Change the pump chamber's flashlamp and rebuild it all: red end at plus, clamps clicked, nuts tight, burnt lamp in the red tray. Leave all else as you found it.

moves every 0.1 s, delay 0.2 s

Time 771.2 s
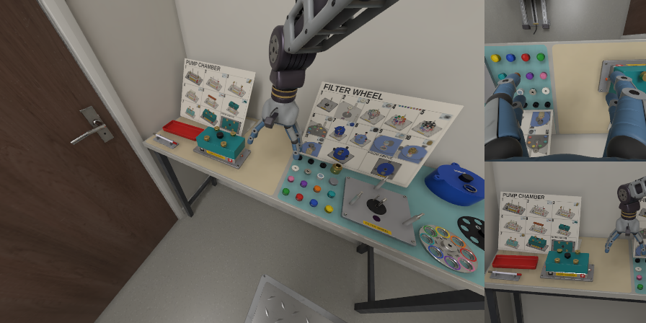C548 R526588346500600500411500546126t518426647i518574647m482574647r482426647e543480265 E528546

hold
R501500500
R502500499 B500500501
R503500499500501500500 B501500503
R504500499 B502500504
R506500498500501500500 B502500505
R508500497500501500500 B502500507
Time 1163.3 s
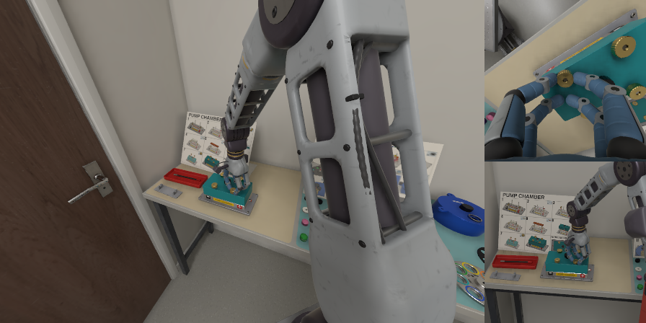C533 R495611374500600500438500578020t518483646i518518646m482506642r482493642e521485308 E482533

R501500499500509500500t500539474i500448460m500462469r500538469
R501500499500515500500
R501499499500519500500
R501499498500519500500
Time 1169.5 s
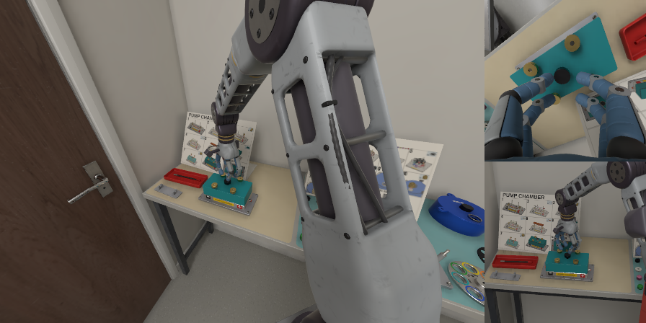C533 R486602388500600500430500571032t518476647i518524646m482524647r482476646e517489315 E482533

R489502520501463500500
R492505515501472500500
R495510509500483500500
R498516504500492500500t500501500
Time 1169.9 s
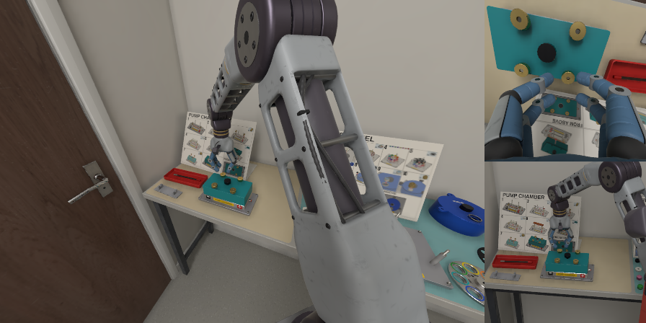C533 R481603399500600500401500513032t518476647i518524646m482524647r482476646e514495322 E482533

R500518501t500504500i500497500m500496500r500503500
R500514500t500505500i500493500m500495500r500506500
R500508500t500505500i500496500m500495500r500509500
Rt500505500i500496500m500495500r500504500
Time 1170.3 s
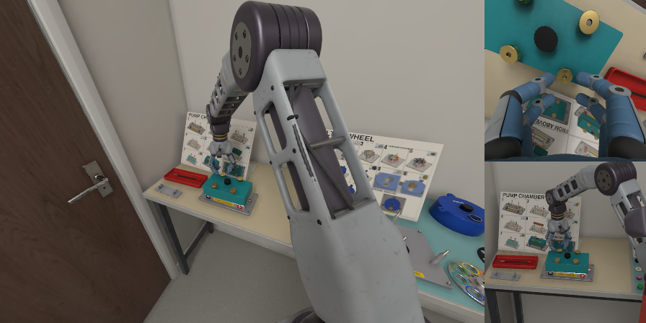C533 R479609401500600500400500496030t518478647i518523646m482524647r482476646e512499326 E482533

Rt500500499i500499500m500495500r500504500
R500501500t500504499i500495499m500495499r500504499
Rt500511496i500486495m500488495r500513495
R500500500t500517494i500478491m500480491r500520491
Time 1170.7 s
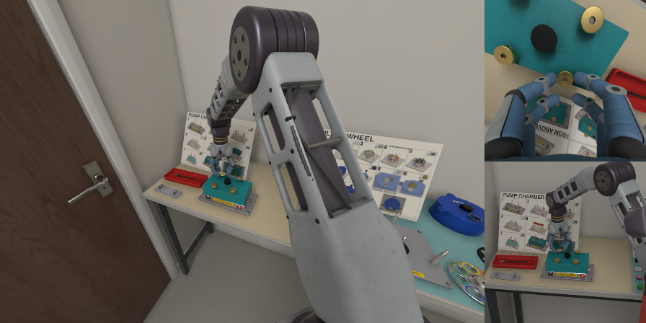C533 R479611401500600500400500496023t518481647i518520647m482517647r482483646e512499326 E482533

Rt500518492i500476489m500481490r500519490
Rt500520491i500472487m500484492r500516492
Rt500531482i500458473m500471480r500529480
R500500500500501500500t500538475i500450462m500463470r500536470
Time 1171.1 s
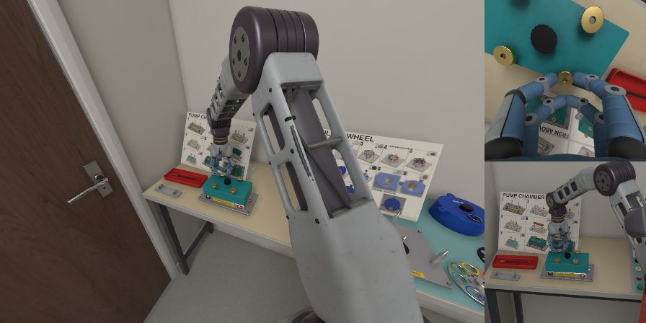C533 R479611401500600500400500496020t518483647i518518646m482506642r482495642e512500326 E482533

R501500500500507500500r500536470
R502499499500515500500t500539475i500449461m500462469r500537470
R502499499500519500500i500449460
R502499499500519500500
R501499500500513500500
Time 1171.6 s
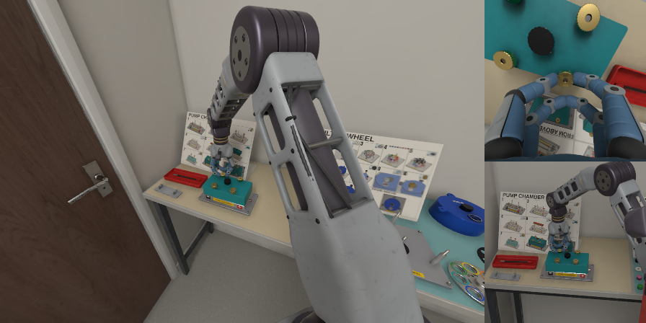C533 R480611401500600500400500507018t518484646i518517646m482505642r482496641e512499326 E482533

R500499500
hold
hold
R501499499500508501500
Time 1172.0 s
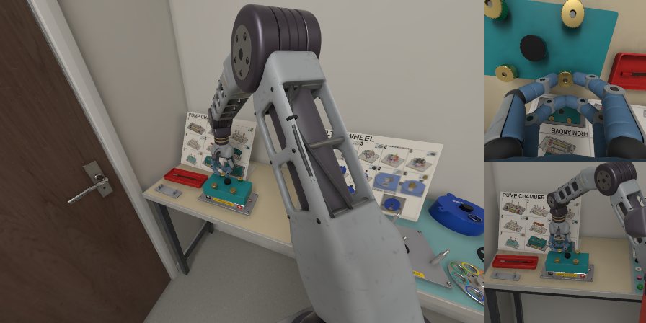C533 R481611401500600500403500525018t518484646i518517646m482505642r482496641e512499326 E482533

R502499499500517501500
R502499499500520500500
R502499499500518500500
R501499499500511500500
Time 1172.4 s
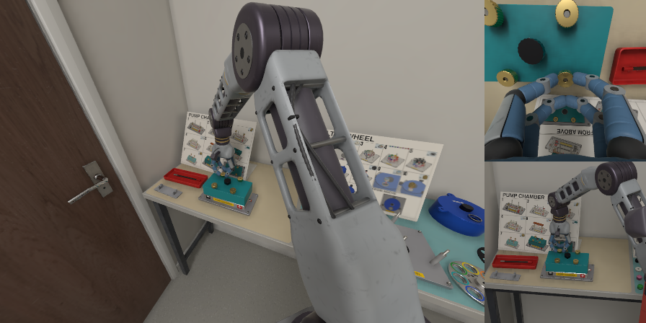C533 R481611401500600500406500533018t518484646i518517646m482505642r482496641e513499326 E482533

hold
R500499500500501500500
hold
R500499500500502500500
